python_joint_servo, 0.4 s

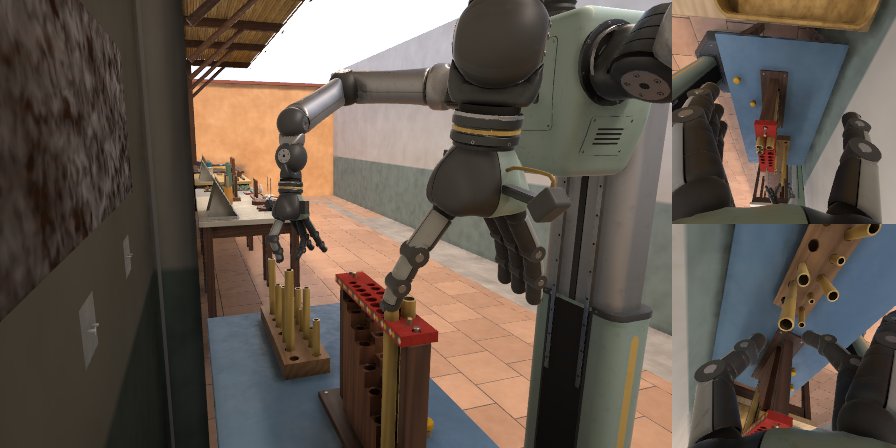R joints 98 54 -118 104 -61 1 -72, 517 -288 286, 7 11 -99, -85 -51 -11, 39, tips 0 -29 145, 23 100 131, 0 27 146, -23 100 131. L joints 126 64 -129 109 -73 19 -47, 476 355 415, -1 -17 -99, 100 -1 -1, 126, tips 0 76 145, 23 -74 147, 0 -74 147, -23 -74 147. Torso joints 887. Base. Camera 728 721 567, -30 -93 -20, -95 31 0
right.servo_j([1.717, 0.936, -2.062, 1.815, -1.057, 0.019, -1.256])
right.gripper.move(0.039)
right.move_thumb(0.000, -0.029, 0.145)
right.move_index(0.023, 0.100, 0.131)
right.move_middle(0.000, 0.027, 0.146)
right.move_ring(-0.023, 0.100, 0.131)
left.servo_j([2.198, 1.117, -2.258, 1.909, -1.271, 0.340, -0.827])
left.gripper.move(0.126)
left.move_thumb(0.000, 0.076, 0.145)
left.move_index(0.023, -0.074, 0.147)
left.move_middle(0.000, -0.074, 0.147)
left.move_ring(-0.023, -0.074, 0.147)
torso.move(0.887)
base.move(0.000, 0.000, 0.000)

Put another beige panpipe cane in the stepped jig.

right.servo_j([1.731, 0.820, -2.096, 1.752, -1.136, 0.046, -1.421])
right.move_index(0.023, 0.103, 0.128)
right.move_middle(0.000, 0.028, 0.146)
right.move_ring(-0.023, 0.104, 0.128)
left.servo_j([2.199, 1.118, -2.258, 1.910, -1.272, 0.340, -0.827])
